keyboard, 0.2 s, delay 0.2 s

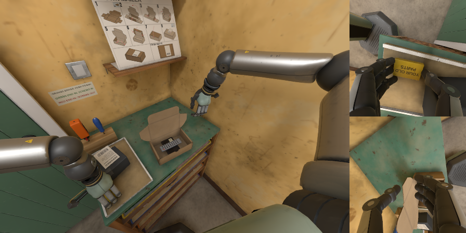R 114 417 533, -27 94 21, 37 31 -88, 30, tips 0 -25 145, 23 23 147, 0 23 147, -23 22 147. L -283 585 165, 2 100 -3, -77 3 64, 60, tips 0 39 145, 23 -36 147, 0 -39 147, -23 -30 146. Base. Head -16 41. Camera 1466, 0 66 75, 100 0 0

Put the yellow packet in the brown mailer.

L> d2 r34 w1 q1 x15
